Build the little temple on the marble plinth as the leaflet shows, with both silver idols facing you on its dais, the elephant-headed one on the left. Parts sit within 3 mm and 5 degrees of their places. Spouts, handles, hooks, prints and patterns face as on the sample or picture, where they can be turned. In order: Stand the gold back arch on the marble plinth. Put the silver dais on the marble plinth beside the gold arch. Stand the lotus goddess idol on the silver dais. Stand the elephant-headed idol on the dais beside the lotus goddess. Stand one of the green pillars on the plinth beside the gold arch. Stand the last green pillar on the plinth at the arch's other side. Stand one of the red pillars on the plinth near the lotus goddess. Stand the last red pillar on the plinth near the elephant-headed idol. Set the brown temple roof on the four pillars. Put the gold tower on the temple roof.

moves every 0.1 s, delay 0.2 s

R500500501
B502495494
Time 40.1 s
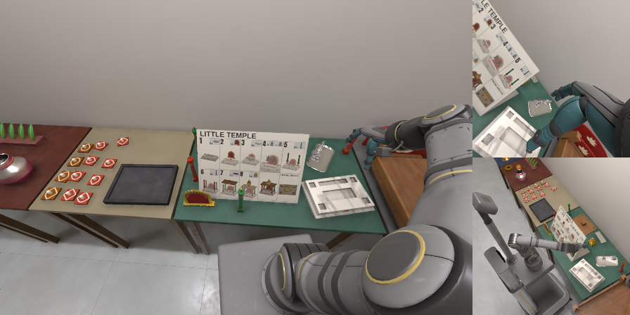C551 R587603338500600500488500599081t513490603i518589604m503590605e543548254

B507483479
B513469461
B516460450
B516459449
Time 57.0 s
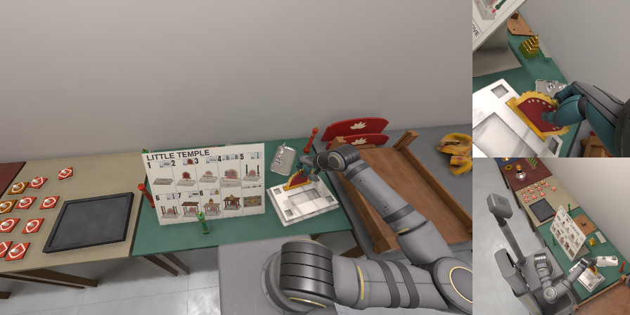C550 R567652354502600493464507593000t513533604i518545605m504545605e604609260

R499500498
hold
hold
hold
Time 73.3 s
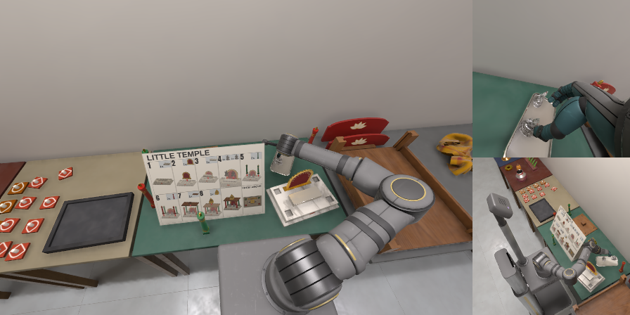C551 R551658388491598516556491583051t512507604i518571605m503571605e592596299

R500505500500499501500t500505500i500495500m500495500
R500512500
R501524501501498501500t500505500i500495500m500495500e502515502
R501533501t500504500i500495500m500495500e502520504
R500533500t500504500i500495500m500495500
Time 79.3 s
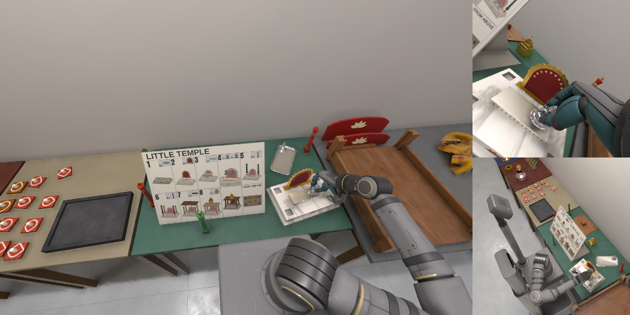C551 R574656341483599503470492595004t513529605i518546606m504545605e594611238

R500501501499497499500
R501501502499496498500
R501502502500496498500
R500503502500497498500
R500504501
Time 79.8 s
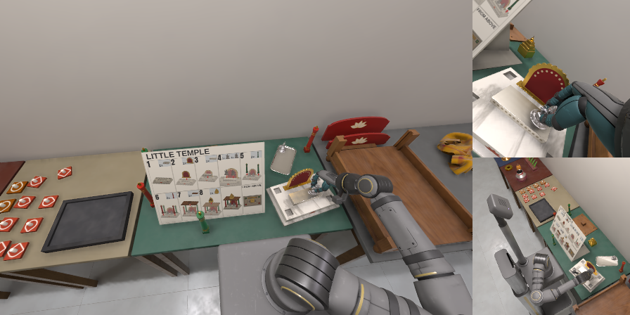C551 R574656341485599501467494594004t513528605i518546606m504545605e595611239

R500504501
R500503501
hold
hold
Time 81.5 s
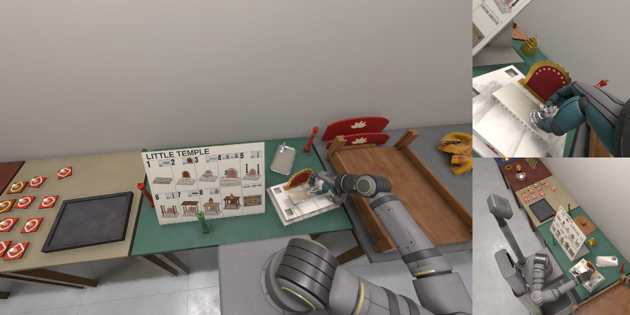C551 R574658342486599501466494594033t513515604i518562605m504560605e595612239

hold
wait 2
R500494500
R500487500
R500477500
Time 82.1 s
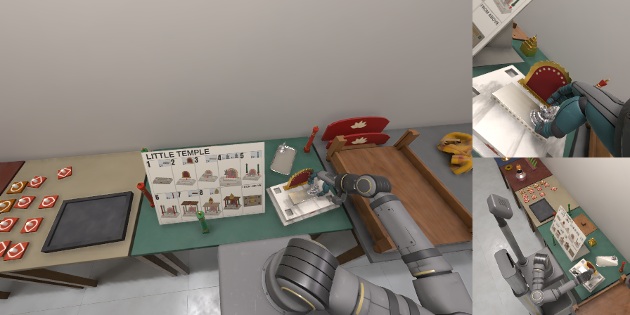C551 R574658342486599501466494594041t513513604i518566606m504565605e595612239

R501469501500501500500
R506465501499505499500e499485498
R511465501498510498500e498482498
R517468505497516496500
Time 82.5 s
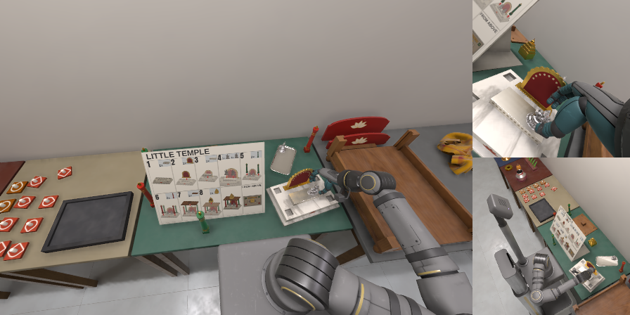C551 R575650341486599501466494594041t513513604i518566606m504565605e595608239

R519471511497520496500
R519476520497522496500
R517482527497524497500
R514488534497524498500
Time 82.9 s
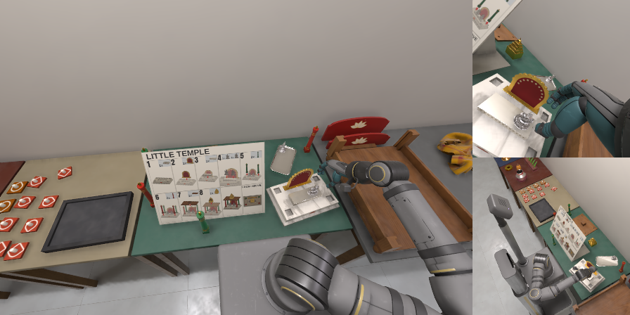C551 R580640343490599500483498598041t513513604i518566606m504565605e594599240

R513492539497525498500
R511496543498525499500e499467543
R508498545498525499500e498471547
R506500545498525499500e495474549
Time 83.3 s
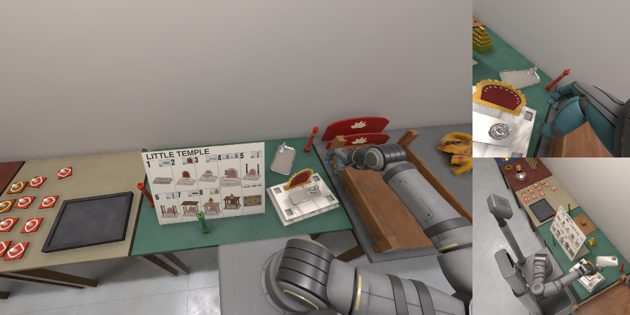C551 R585636353492600499510502600041t513513604i518566606m504565605e594587251

R504501543499525499500e493477550
R502502541499525499500e490480548
R500502537499525499500e488483547
R498502533499525498500e486485544
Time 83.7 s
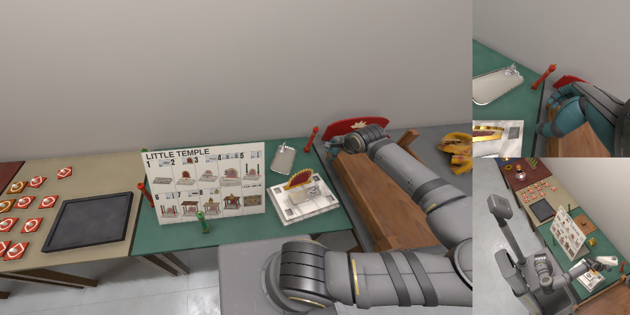C551 R587636367492600498536505593041t513513604i518566606m504565605e593579267

R495502530500525498500e485488542
R492503527500525498500e485491540
R490504525501525498500e484495539
R488505523502525499500
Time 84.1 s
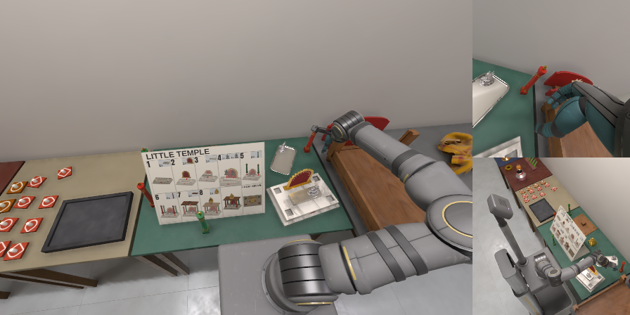C551 R586637378493600499561505579041t513513604i518566606m504565605e588575281

R486506521503525501500
R485507519504525502500
R484509517504525503500
R483510516505525503500
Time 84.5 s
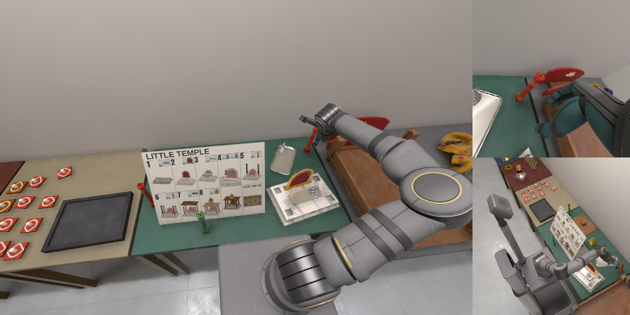C551 R583639385493600503580504560041t513513604i518566606m504565605e583575292

R482511516505525503500e487509529
R482511515506524502500e487511528
R481511515506524502500
R481511514507524502500
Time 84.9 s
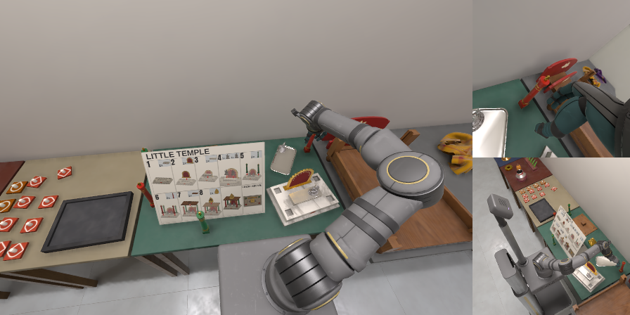C551 R577642391491599510593505536041t513513604i518566606m504565605e579577302

R481511514507524502500
R481512514508524501500
R481513514508524501500
R480512514508524500500
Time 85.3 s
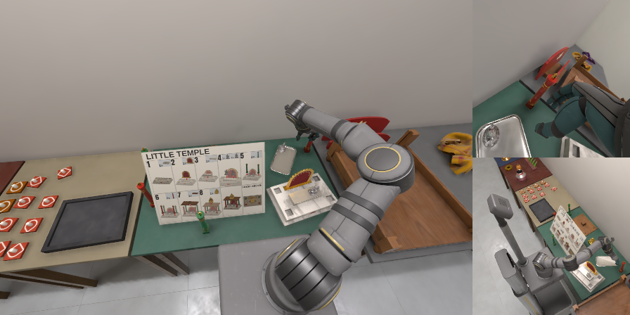C551 R571648393493598520599505510041t513513604i518566606m504565605e574582308

R480513514508524500500e478520526
R480513514508524499500
R480514514508524499500
R481514513508523499500
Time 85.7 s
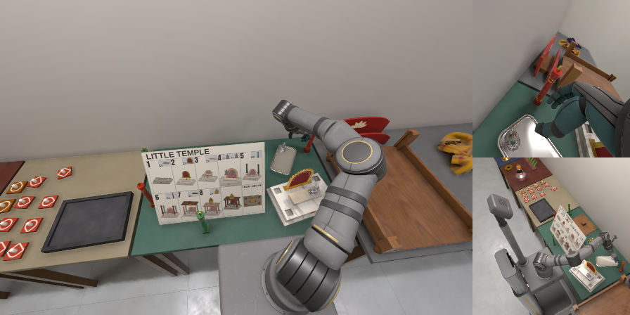C551 R565652398499596529599506484041t513513604i518566606m504565605e566588316

R483514511507520499500
R487512508505515499500
R491509506503511499500
R495506504502506499500
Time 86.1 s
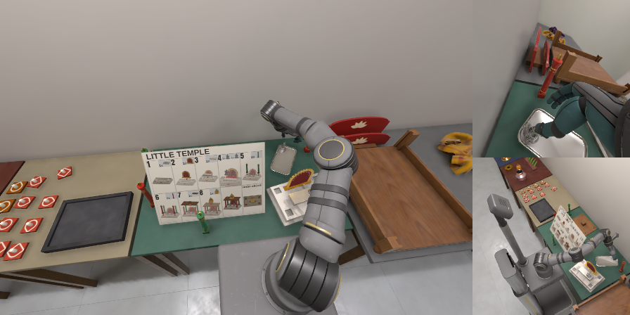C551 R559656403508593536592507461041t513513604i518566606m504565605e558595324

hold
hold
hold
hold
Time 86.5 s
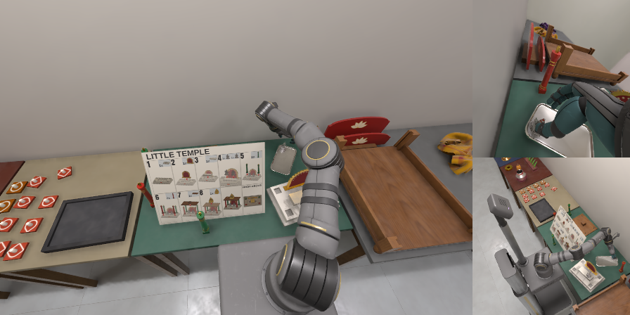C551 R558658404512592538589507455041t513513604i518566606m504565605e556597325

R500505500500502500500t500506500i500494500m500495500
R500512500500503500500
R499524500500504500500i500494500m500495500
R499533500t500504500i500494500m500495500
R500532500t500504500i500494500m500495500e497519504
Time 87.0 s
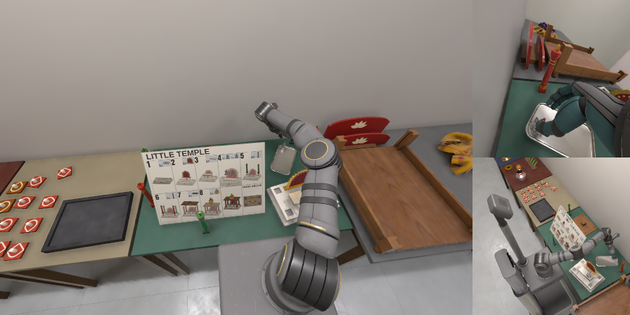C551 R558660405513592537588507453031t513517604i518561606m504561605e554599326

R500527500t500504500i500494500m500495500e498516503
R500516500t500504500i500494500m500495500e500512502
Rt500505500i500494500m500495500
Ri500494500m500495500
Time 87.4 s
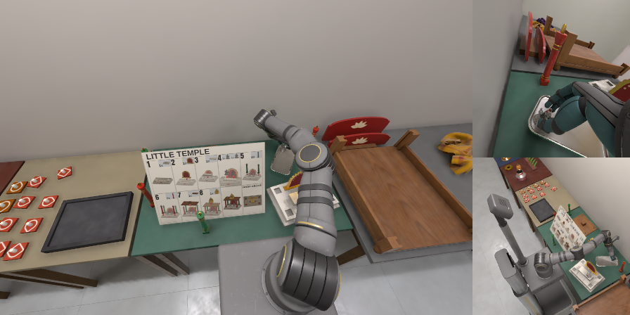C551 R558670405513592537587507451021t513521605i518554606m504555605e553604327

Rt500505500i500493500m500495500
Rt500505500i500493500m500495500
Rt500501500m500495500
Rt500504499i499496498m500499499
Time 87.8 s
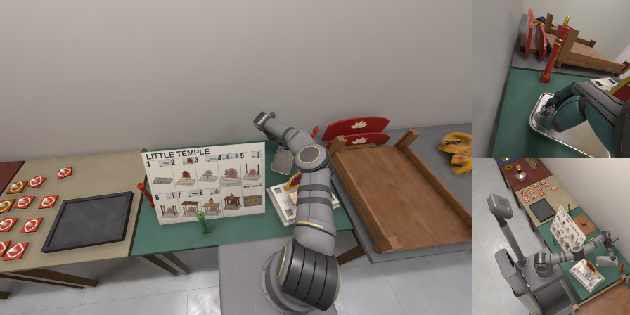C551 R558671405513592537587507451010t513526605i518547606m504550606e554605328

Rt501509497i499495497m500499498
Rt501514495i499493496m500498498
R500498500t501513496i499493497
R500496500t501511497i499492497
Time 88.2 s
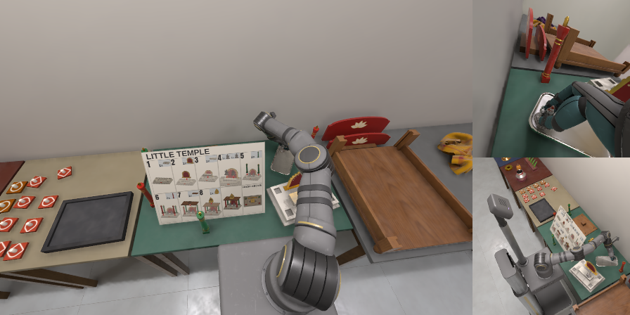C551 R558671405513592537587507451009t513526605i518546606m504549605e554605328

R500493500
R501490500m500496498
R501489499
R500491499
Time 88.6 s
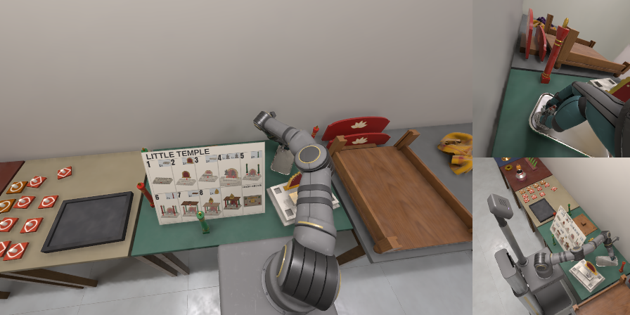C551 R558670405513592537587507451008t512527604i518546606m504549605e554604327

hold
R500497500
hold
hold
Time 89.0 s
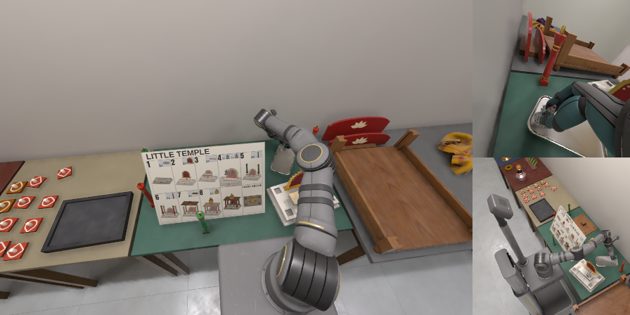C551 R558667404513592537587507451008t512527604i518546606m504549605e554603327

R502495500500498500500
R504491500499496500500
R508485499498491501500
R512480498497486501500
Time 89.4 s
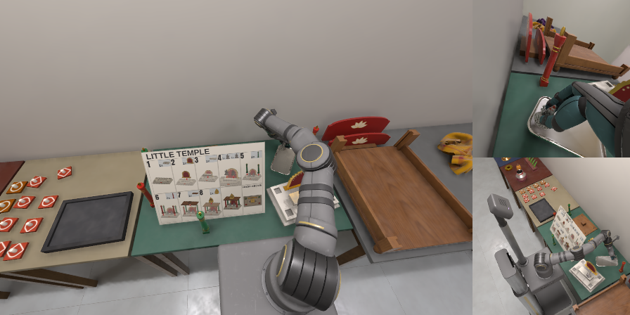C551 R558666404513592537588507453008t512527604i518546606m504549605e555602327

R516475497497481502500
R518473496496477502500
R519473495496475501500
R519473494495475501500e529476475
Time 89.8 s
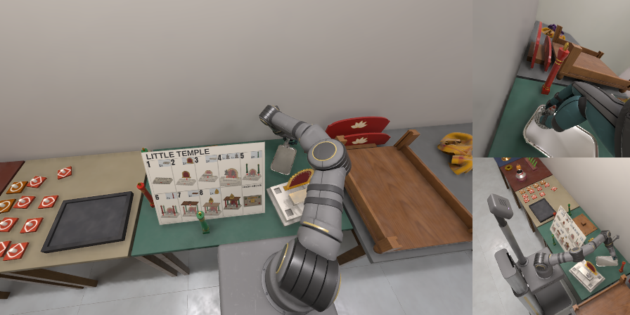C551 R562659404504593536595507470008t512527604i518546606m504549605e562594322

R518474493495475500500e527479474
R518475492496475500500
R517476491496475500500
R516476490496475500500
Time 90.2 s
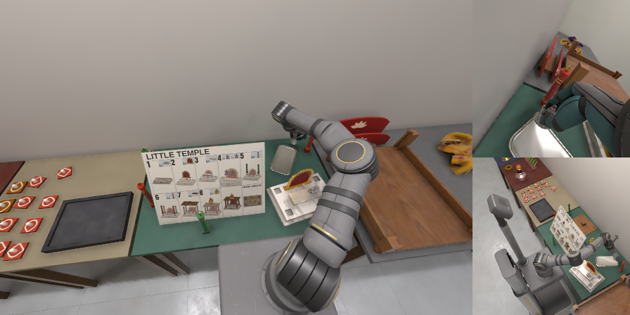C551 R567651401495595531600507496008t512527604i518546606m504549605e570587313

R515477488496474500500
R513478486497474500500
R511479483498474500500e521486465
R509481480498475500500e521489464
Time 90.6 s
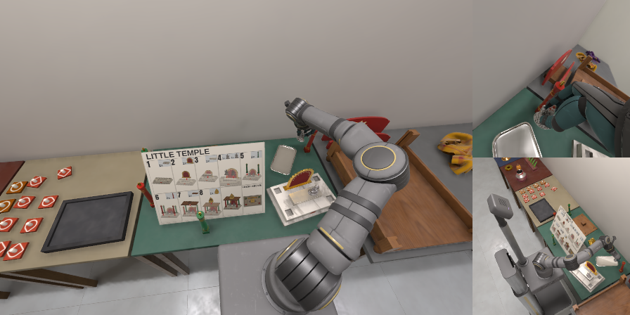C551 R572644397487596524597507524008t512527604i518546606m504549605e577580304

R508483476498475500500
R506484473498475500500
R503485470499474501500
R501487467499474501500
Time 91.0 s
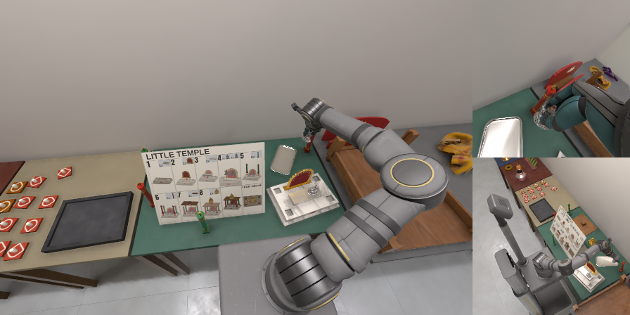C551 R575636392481597517586508550008t512527604i518546606m504549605e583575294

R499488465500475501500e517501454
R497489463500475501500
R496489462500475502500
R495489461501475502500
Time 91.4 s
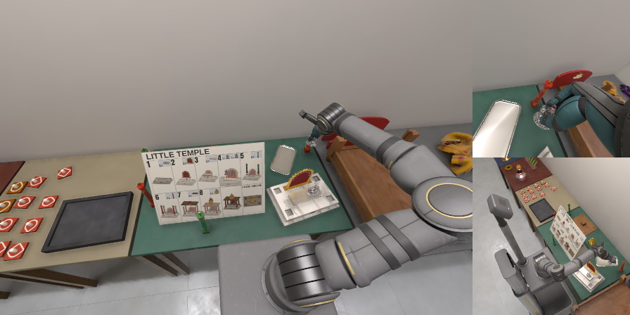C551 R575633381476597511569509572008t512527604i518546606m504549605e588574279

R493491459501475502500
R492493457501475502500e514524453
R490496453501474503500e512530454
R488499450501474503500e510535452
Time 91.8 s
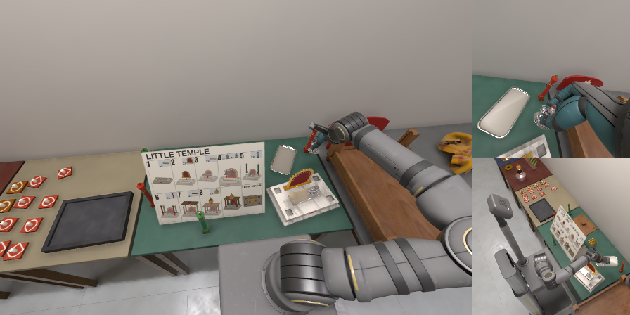C551 R572630368472596505546509588008t512527604i518546606m504549605e592578264

R485503447501475504500e506538452
R482509445501475504500e502541452
R480517446501475505500e499544456
R479525450501475505500e496545461
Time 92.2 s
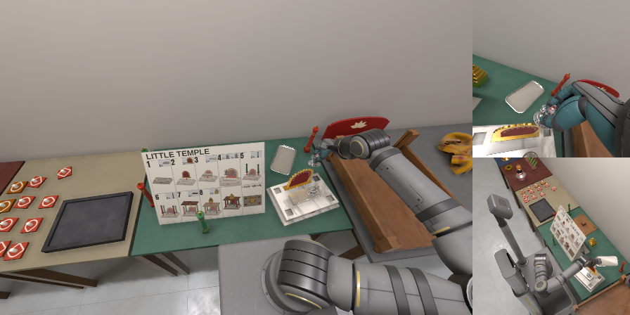C551 R568630351469595499520508598008t512527604i518546606m504549605e595590248

R480534461501475504500e497544473
R482543474501475503500e500543486
R486548488501476503500
R489549498502479502500
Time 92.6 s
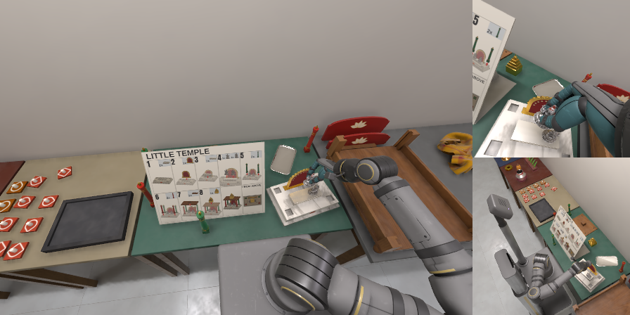C551 R562640337466594491492506600008t512527604i518546606m504549605e594604238

R493542502501485501500
R496531502
R499518502
R499509501
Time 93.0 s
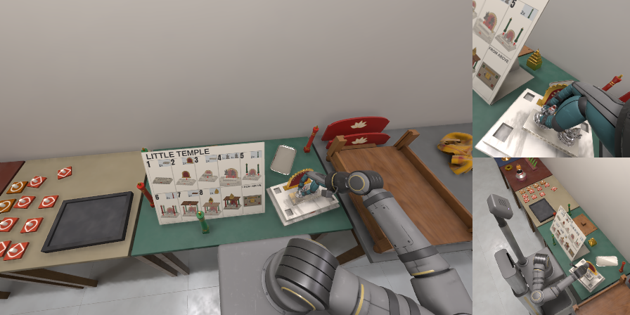C551 R559654336467593487474504596008t512527604i518546606m504549605e595612240

hold
R500501501500500500500
hold
R500500501
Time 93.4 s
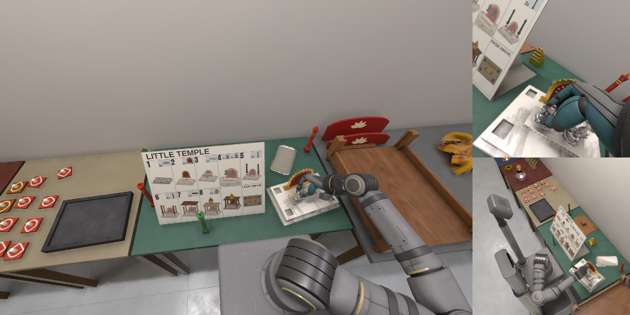C551 R559656336467593486473505596008t512527604i518546606m504549605e595613240

R500500501500499500500
R500501502
R500502502500498500500
R500504502
R500504501
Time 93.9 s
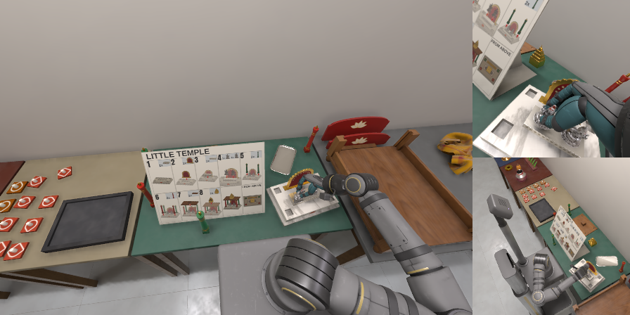C551 R559656336467593486472504596008t512527604i518546606m504549605e596613241

R500504501
hold
hold
hold
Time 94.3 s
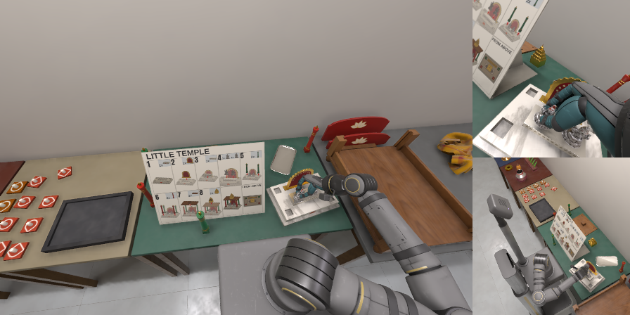C551 R559657336467593486471504596008t512527604i518546606m504549605e596613241

hold
hold
R500501501
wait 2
R500501501t501506499i500496499m500498500
Rt500501500i500501500m500500501
Rt500499500m500501500
Rt500499500i500502500m500502500
Rt500498500i500502500m500503500
Rt500497500i500503500m500503500
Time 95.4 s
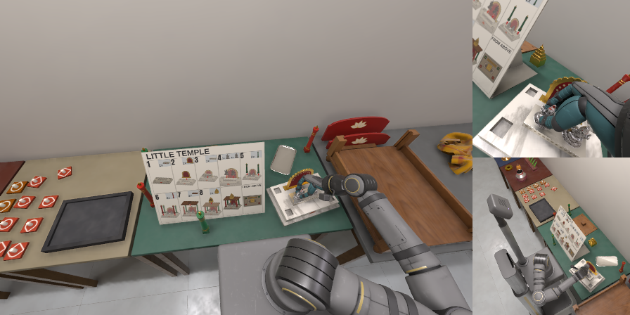C551 R559658336467593486471504596011t512525605i518548606m504550605e596613241

Rt500492500i500512500m500508500
Rt500494500
Rt500497500
Ri500503500
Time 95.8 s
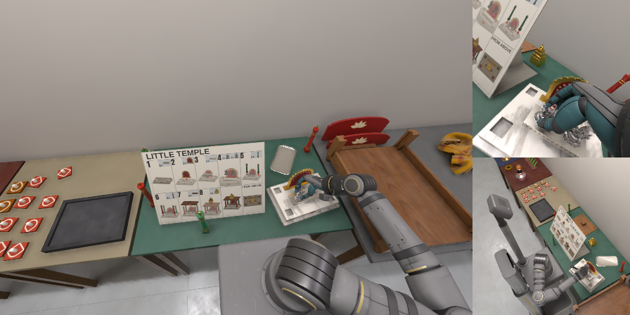C551 R559658336467593486471504596025t512519605i518557606m504557605e596614241

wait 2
R500497501
R500493501
R500485500e500498499
R500477500e500497501
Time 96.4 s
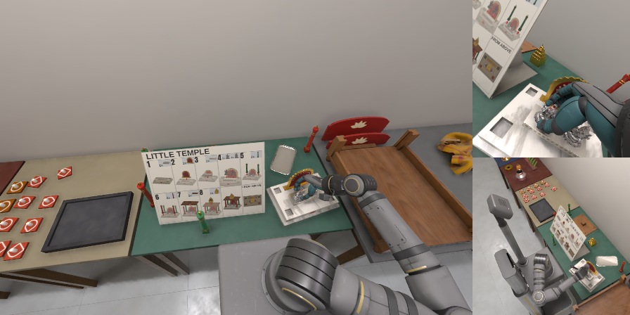C551 R559657336467593486471504596028t512519605i518560606m504559605e596613241

R498472499500499500500
R495471497499497500500
R489473493498494501500
R483474489497491501500
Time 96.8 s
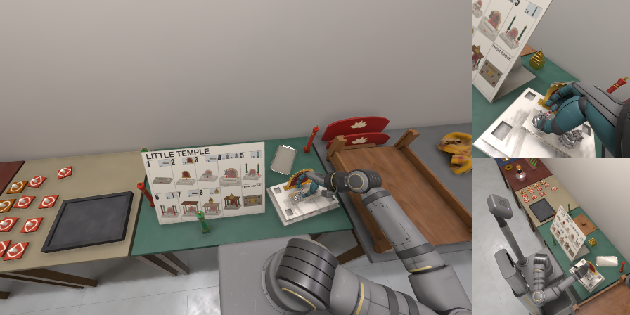C551 R559650336467593486470504595028t512519605i518560606m504559605e596611241

R480478488497490501500
R482483490497491501500
R488490493498494501500
R494495497
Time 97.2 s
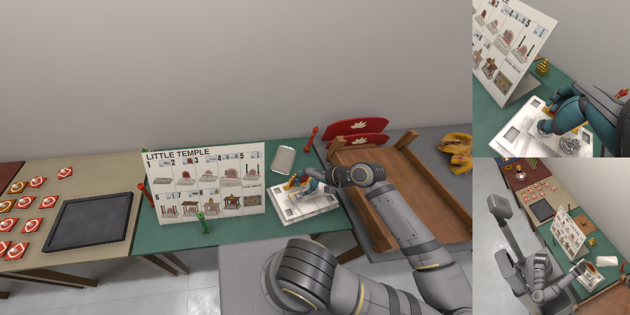C551 R554643333468593480462507592028t512519605i518560606m504559605e596609243

R497498499
hold
hold
hold
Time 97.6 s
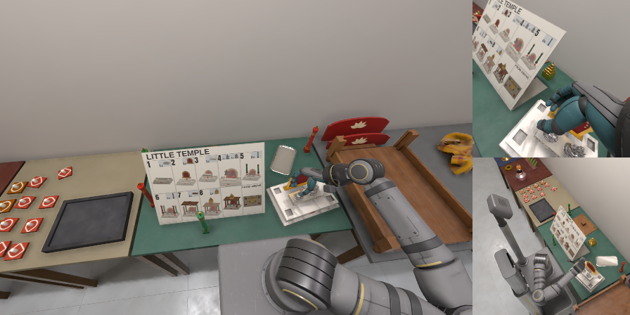C551 R552641331469592478458507591028t512519605i518560606m504559605e597609243

hold
Rt500497500i499504500m500497498
Rt500488501i498514501m500486488
Rt500478501i496523500m501480475
Rt501477499i496523498m502482464
Rt501482497i497515497
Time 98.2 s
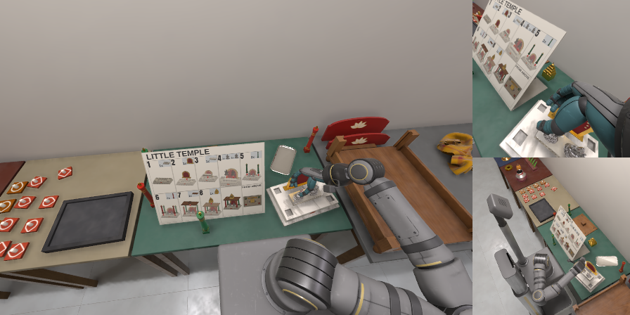C551 R552641331468592478458507591035t512512606i517569607m503549598e597609243

hold
Rm500499495
Rm500500496
R499499500t500506501i500497501m500501497
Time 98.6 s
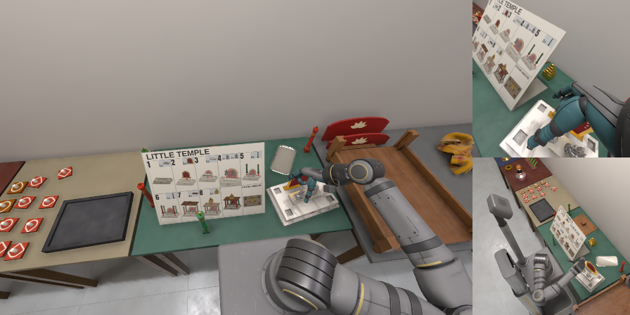C551 R552641331468592478458507591059t513491604i513588604m505536566e597609243

R497497499499498500500t500512501i500492501
R492494497499496501500t500515501i500488501
R482489494498492502500t500512500i500488500
R472485491497488502500t500502500i500498500e505498517
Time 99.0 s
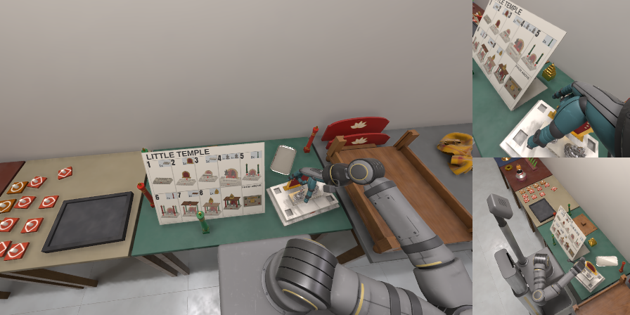C551 R551640331469592477458508590049t513498605i513582605m505537563e597609244

R459483491496484503500t500508500i500492500m500500498e508497527
R448482492495481504500t500502500i500496500m500500499e510496539
R440481494494480505500t500505500
R437481495494479505500t500499500m500500501
